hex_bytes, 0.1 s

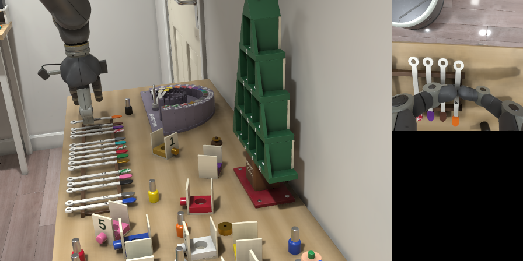R -308 487 1188, 0 100 1, -20 -1 98, 1, tips 0 -13 158, 30 121 160, 0 11 160, -30 123 159. Camera 513, -2 41 91, 100 6 0

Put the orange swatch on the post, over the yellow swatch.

7FE8037C8800800800FFF80080D8038007EE80D800800800800800800
